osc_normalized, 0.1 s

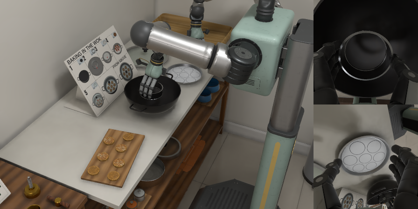R 456 -360 100, -11 27 -96, -90 38 21, 104, tips 0 -61 145, 23 60 146, 0 60 146, -23 60 146. L 509 49 104, 17 1 -98, 1 -100 -1, 104, tips 0 62 146, 23 -55 147, 0 -60 146, -23 -57 147. Base. Camera -202 1440 1150, 35 -72 -59, -89 -45 1

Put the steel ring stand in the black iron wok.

[0.000, 0.000, 0.000, 0.000, 0.000, 0.000, -0.66, 0.000, 0.000, 0.000, 0.000, 0.000, 0.000, 0.000, 0.000, 0.000, 0.000, 0.000, 0.000, 0.000, -0.002, -0.007, 0.000, 0.000, 0.000, -0.42, 0.000, 0.000, 0.000, 0.000, 0.000, 0.000, 0.000, 0.000, 0.000, 0.000, 0.000, 0.000, 0.000, 0.000, 0.000]
